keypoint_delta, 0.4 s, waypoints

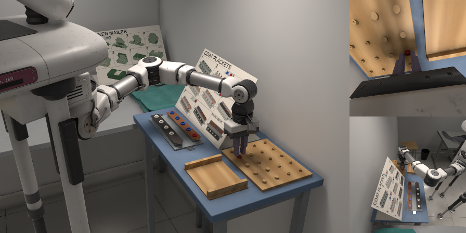R 218 697 1085, 0 100 -1, -91 0 -42, 17. Camera 741, 0 46 89, 100 1 0

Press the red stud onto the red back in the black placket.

R500503500
